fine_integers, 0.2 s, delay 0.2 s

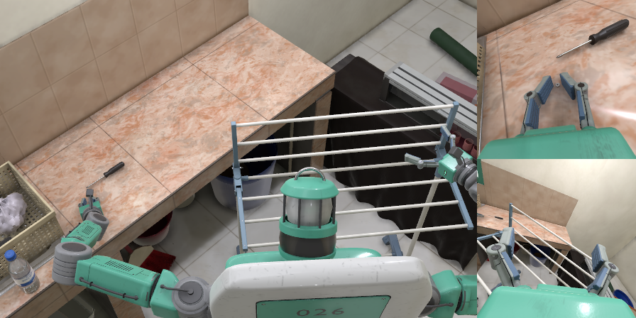R 375 -350 529, 82 56 -7, 57 -81 13, 116. L 594 708 15, 83 31 -47, 35 -93 0, 16. Base. Camera -669 139 1821, 62 1 -79, -3 -100 -4
37471,-35048,52895,-19521,-7438,-18927,11600,59366,70784,1486,-25000,-4571,-15047,1608,0,0,0

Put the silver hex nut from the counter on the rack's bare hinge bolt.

37507,-35034,52885,-19520,-7432,-18922,11600,59365,70809,1391,-25020,-4563,-15000,609,-9,-9,-1
